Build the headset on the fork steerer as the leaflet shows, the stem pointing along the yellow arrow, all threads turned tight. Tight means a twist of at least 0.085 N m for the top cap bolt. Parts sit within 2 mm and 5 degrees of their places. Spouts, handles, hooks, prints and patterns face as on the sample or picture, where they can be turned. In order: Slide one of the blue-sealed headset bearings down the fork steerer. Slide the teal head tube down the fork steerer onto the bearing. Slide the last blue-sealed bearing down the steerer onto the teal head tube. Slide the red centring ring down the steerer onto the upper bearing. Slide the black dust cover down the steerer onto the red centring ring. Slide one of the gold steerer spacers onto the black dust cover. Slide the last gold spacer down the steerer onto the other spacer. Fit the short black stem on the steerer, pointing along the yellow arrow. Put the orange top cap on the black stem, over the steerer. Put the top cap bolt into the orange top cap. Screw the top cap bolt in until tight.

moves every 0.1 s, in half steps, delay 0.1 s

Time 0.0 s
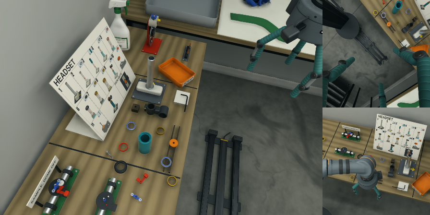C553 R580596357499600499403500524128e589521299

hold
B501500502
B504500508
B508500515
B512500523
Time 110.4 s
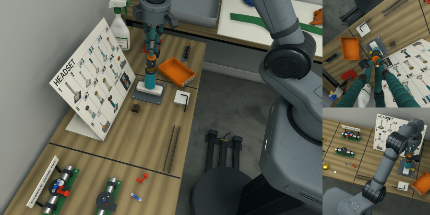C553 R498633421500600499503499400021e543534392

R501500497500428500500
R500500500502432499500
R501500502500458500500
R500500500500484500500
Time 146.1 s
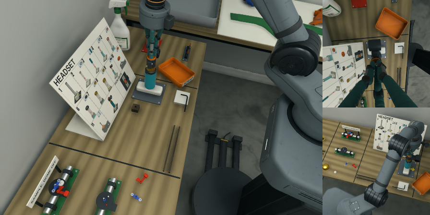C553 R498638421500600499592500540008e544538394

R500498500500568500500
R500500500500598500500e500502500
R500500500500608500500
R500500500500608500500
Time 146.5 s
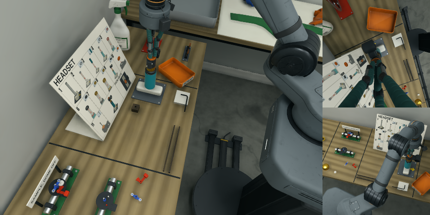C553 R498638421500600499600500497008e544538394

R498500501500608500500
R498500501498606501500
R498500501498608501500
R498500501500608500500
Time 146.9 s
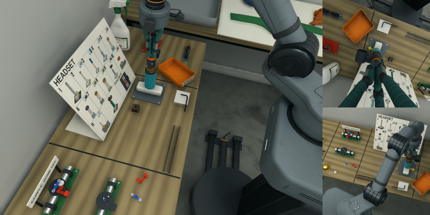C553 R498638421500600499558499419007e543537394

R498500501500606500500
R498500501501608502500
R498500501500608500500
R500500500500608500500
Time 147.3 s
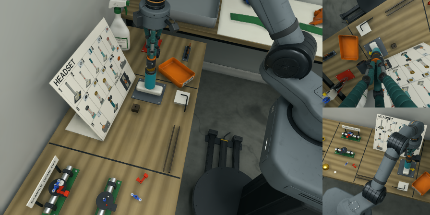C553 R498638421500600500480500402007e541536393

R500500500500608500500
R500500500500608500500
R500500500500606500500e500498500
R500498500500608500500
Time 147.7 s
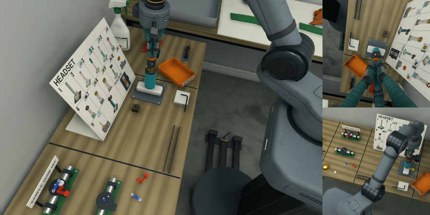C553 R498638421500600499421500439007e541536392

R500498500500608500500
R500498500500608500500
R500498500501606502500
R500498500501608502500
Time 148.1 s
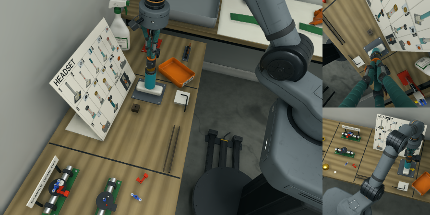C553 R498638421501600499404501527007e540535391

R500498500500608500500
R500498500499608498500
R500498500500610500500
R500500500502610499500
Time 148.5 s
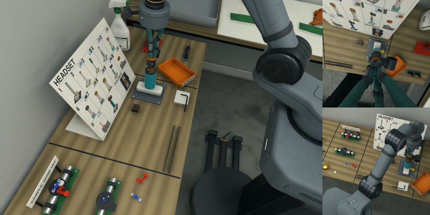C553 R498638421500600499453501588008e538535390

R500500500500610500500
R500500500500586500500
R500500500500544500500
hold
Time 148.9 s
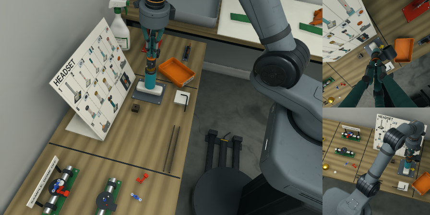C553 R498638420500600499519501598008e537535388

hold
R500500500500544500500
R500500500500582500500
R500498500500560500500
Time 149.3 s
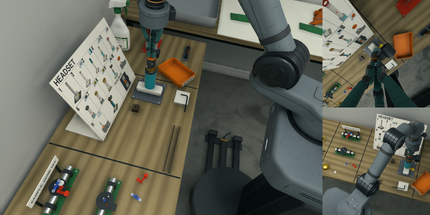C553 R498638420500600499543501590007e537535388

R500500500500522500500
hold
hold
R500500500500500500510
